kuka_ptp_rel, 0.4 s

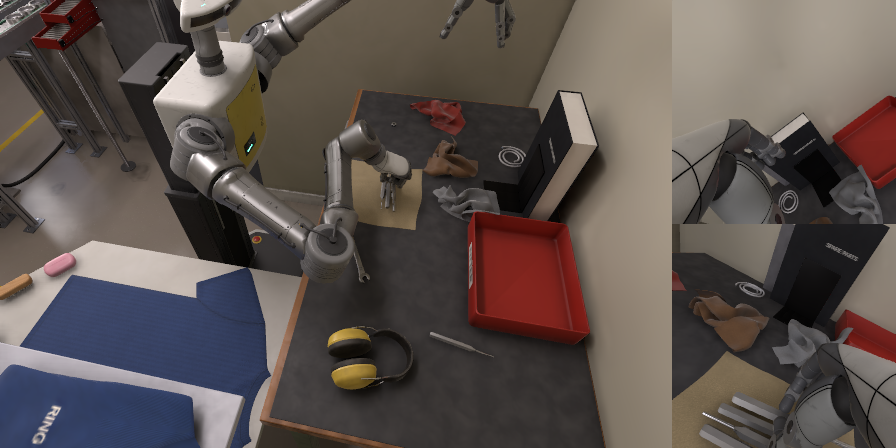R joints 68 40 -73 130 37 -89 103, 551 13 976, -2 19 -98, 100 4 -1, 0, tips 18 40 122, 19 62 124, 7 49 68, -11 46 61. L joints 116 44 -63 83 84 -99 64, 673 56 1408, 0 0 -100, -100 0 0, 104, tips 9 10 133, 25 -112 135, 7 -113 135, -11 -113 131. Torso joints 718. Base. Camera 561 -837 1820, -14 61 -78, 98 21 -1

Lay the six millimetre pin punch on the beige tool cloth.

R: PTP_REL {A1 -1.33, A2 -1.65, A3 -2.31, A4 -1.47, A5 -2.97, A6 0.45, A7 1.43}
R: GRIP(0.4)
L: PTP_REL {A1 0.08, A2 -0.03, A3 0.02, A4 -0.15, A5 0.03, A6 -0.04, A7 -0.10}
SET_torso({t1 -0.9})
